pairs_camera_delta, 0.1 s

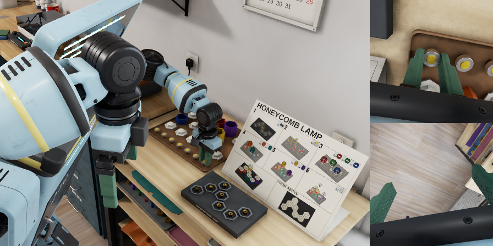R -107 88 631, -4 83 56, 15 -55 82, 110. L 76 143 1415, -5 83 56, -66 -44 61, 22. Base. Camera 927, 4 -83 -55

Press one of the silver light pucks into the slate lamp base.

L: position x=-1 y=-13 z=-12 rotation rx=+0.0 ry=+0.0 rz=+0.0 grip=-22
